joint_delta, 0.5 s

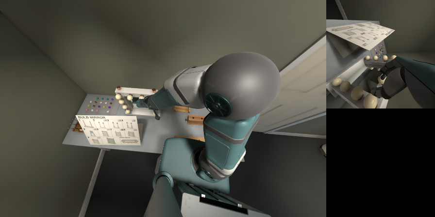R joints -56 15 135 -12 -56, 338 372 329, 57 -5 -82, -13 98 -15, 35, tips 15 22 125, 21 72 126, 4 72 126. Torso joints 795. Base. Head 12 62. Camera 3 187 948, 46 10 -88, 22 -98 0

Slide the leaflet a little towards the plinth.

R462538392637737499t500500499i500500499m500500500 B500500500
